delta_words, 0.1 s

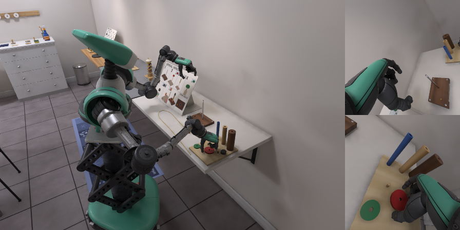R 173 813 966, 1 100 -1, 96 0 28, 44, tips 15 6 125, 15 87 126, 6 44 75, -10 40 67, -22 39 60. L 86 533 1353, 31 95 -5, -89 31 32, 43, tips 15 -7 120, 15 -87 121, 6 -43 75, -10 -40 66, -21 -39 60. Base. Camera 840, -2 52 86, 100 4 0

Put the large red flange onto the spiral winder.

R right 0 tipaway 0 close 5t500504500i500496500m500499500r500500500l500500500 L right 0 open 1t500500500i500499500m500500500r500501500l500500500 B500500500
